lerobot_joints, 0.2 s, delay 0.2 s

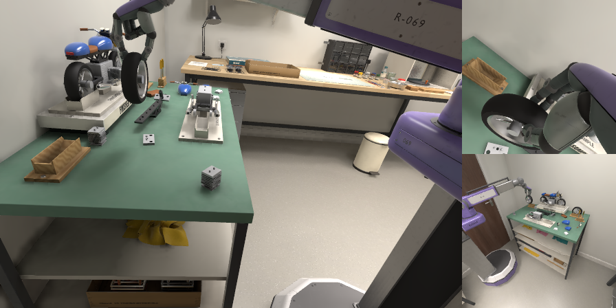R joints 25 100 168 16 -65 -26, 745 -254 1111, 1 1 -100, 100 -2 1, 29, tips 15 25 122, 24 69 123, 6 69 123, -8 28 65, -16 31 57. Torso joints 701. Base. Camera 566 376 1201, -11 -87 -48, -99 7 11
{"j1.pos": 24.8, "j2.pos": 99.7, "j3.pos": 168.4, "j4.pos": 16.2, "j5.pos": -65.4, "j6.pos": -25.9, "grip.pos": 31, "thumb_x.pos": 15.2, "thumb_y.pos": 25.4, "thumb_z.pos": 121.8, "index_x.pos": 23.9, "index_y.pos": 69.1, "index_z.pos": 123.2, "middle_x.pos": 5.8, "middle_y.pos": 69.2, "middle_z.pos": 122.9, "ring_x.pos": -7.8, "ring_y.pos": 28.3, "ring_z.pos": 65.3, "little_x.pos": -16.3, "little_y.pos": 30.9, "little_z.pos": 56.8, "t1.pos": 701.1, "forward.pos": 0.0, "left.pos": 0.0, "turn_left.pos": 0.0}

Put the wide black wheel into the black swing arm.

{"j1.pos": 34.0, "j2.pos": 100.9, "j3.pos": 121.3, "j4.pos": 20.6, "j5.pos": -69.7, "j6.pos": -34.8, "grip.pos": 15, "thumb_x.pos": 17.2, "thumb_y.pos": 47.3, "thumb_z.pos": 114.7, "index_x.pos": 22.6, "index_y.pos": 58.0, "index_z.pos": 120.9, "middle_x.pos": 5.8, "middle_y.pos": 58.0, "middle_z.pos": 119.0, "ring_x.pos": -8.0, "ring_y.pos": 28.4, "ring_z.pos": 63.5, "little_x.pos": -15.7, "little_y.pos": 30.9, "little_z.pos": 57.7, "t1.pos": 701.1, "forward.pos": 0.0, "left.pos": -0.1, "turn_left.pos": 0.0}
